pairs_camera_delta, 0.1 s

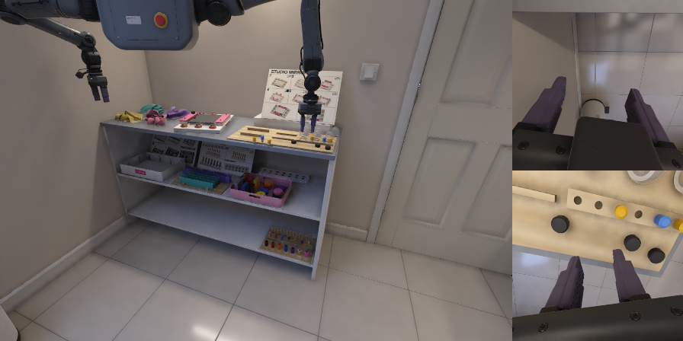R 241 -195 1155, -1 90 43, 100 0 3, 38. L -853 -395 1358, -1 90 44, 86 24 -46, 76. Base. Camera 1239, 1 -90 -44

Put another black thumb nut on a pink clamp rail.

R: position x=-4 y=-2 z=+3 rotation rx=+0.0 ry=+0.5 rz=+0.2 | base forward=+0 left=+0 turn_left=+0.0
